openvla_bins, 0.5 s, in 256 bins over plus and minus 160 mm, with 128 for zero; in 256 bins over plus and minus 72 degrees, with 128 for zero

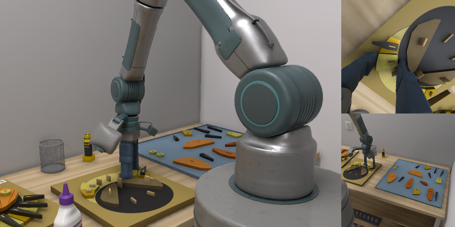R -126 177 1121, -2 99 16, -18 15 -97, 52. Base. Camera 472, 0 -97 -24

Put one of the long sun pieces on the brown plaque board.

137 110 129 128 133 129 148 128 128 128
